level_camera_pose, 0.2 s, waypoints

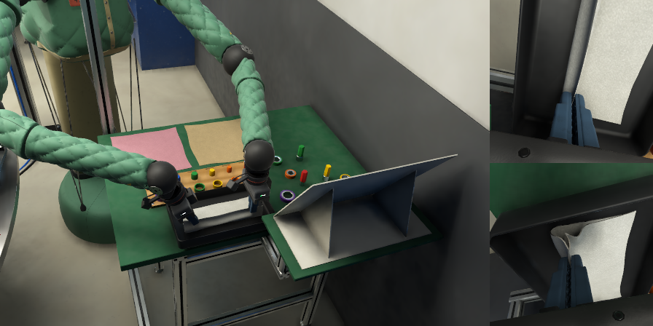R -82 944 852, 39 91 15, -35 -1 94, 2. L 93 948 916, 0 100 0, -35 0 94, 3. Base. Camera 1771, 5 64 76, 100 -7 0
R480736463539591515465499594002 L523737479500600500465500594003 B500500500

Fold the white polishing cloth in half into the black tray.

R480738461539591515465500594005 L524739477500600500465500594006
